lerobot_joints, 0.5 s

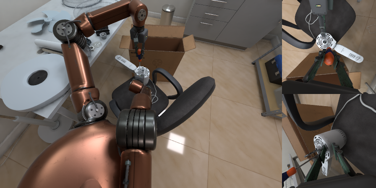R joints 166 -22 -139 75 26 -9 74, 572 485 578, 45 58 -68, -42 -53 -74, 28. L joints 77 115 -48 84 -70 95 -145, 592 575 755, 1 0 -100, -62 79 -1, 27. Torso joints 24. Camera 358 55 1267, 18 39 -90, 90 -43 0
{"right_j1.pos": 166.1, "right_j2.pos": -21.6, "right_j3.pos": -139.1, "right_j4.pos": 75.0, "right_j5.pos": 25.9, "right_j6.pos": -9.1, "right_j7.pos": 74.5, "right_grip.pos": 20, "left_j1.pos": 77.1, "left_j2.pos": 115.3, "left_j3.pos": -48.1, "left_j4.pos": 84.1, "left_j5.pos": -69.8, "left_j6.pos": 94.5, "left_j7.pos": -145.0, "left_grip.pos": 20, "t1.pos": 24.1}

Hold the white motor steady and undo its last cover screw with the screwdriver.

{"right_j1.pos": 165.5, "right_j2.pos": -22.5, "right_j3.pos": -140.1, "right_j4.pos": 73.9, "right_j5.pos": 26.7, "right_j6.pos": -7.4, "right_j7.pos": 74.3, "right_grip.pos": 19, "left_j1.pos": 76.5, "left_j2.pos": 115.3, "left_j3.pos": -48.8, "left_j4.pos": 84.4, "left_j5.pos": -69.6, "left_j6.pos": 93.3, "left_j7.pos": -145.0, "left_grip.pos": 0, "t1.pos": 23.5}
